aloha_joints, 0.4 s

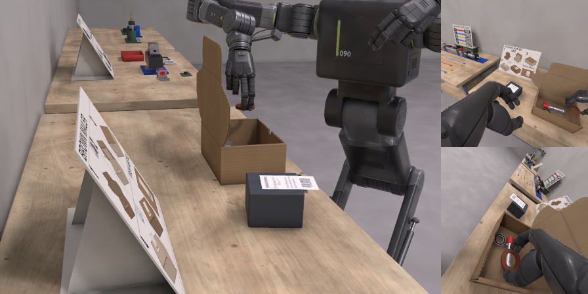R joints 105 54 -103 115 79 -52 30, 467 -152 153, -1 0 -100, 80 60 -1, 45, tips 15 15 125, 24 74 126, 7 75 125, -10 42 56, -22 42 51. L joints 71 56 -30 114 85 -82 63, 458 190 341, 0 -62 -78, -100 0 0, 22, tips 15 -28 124, 24 -65 125, 6 -65 125, -10 -40 66, -22 -39 60. Torso joints 302. Base. Camera 1706 615 495, -79 -54 -31, -57 82 1
[1.232, 0.975, -0.528, 1.982, 1.481, -1.438, 1.103, 0.23, 0.015, -0.028, 0.124, 0.024, -0.065, 0.125, 0.006, -0.065, 0.125, -0.010, -0.040, 0.066, -0.022, -0.039, 0.060, 1.831, 0.943, -1.793, 2.005, 1.375, -0.904, 0.517, 0.47, 0.015, 0.015, 0.125, 0.024, 0.074, 0.126, 0.007, 0.075, 0.125, -0.010, 0.042, 0.056, -0.022, 0.042, 0.051, 0.302, 0.000, 0.000, 0.000]

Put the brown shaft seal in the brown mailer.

[1.226, 0.978, -0.527, 1.985, 1.481, -1.433, 1.103, 0.23, 0.015, -0.028, 0.124, 0.024, -0.066, 0.125, 0.007, -0.065, 0.125, -0.010, -0.040, 0.066, -0.022, -0.039, 0.060, 1.781, 0.844, -1.817, 1.936, 1.306, -0.849, 0.570, 0.32, 0.016, 0.024, 0.124, 0.024, 0.070, 0.125, 0.007, 0.070, 0.124, -0.010, 0.042, 0.057, -0.021, 0.041, 0.051, 0.303, 0.000, 0.000, 0.000]
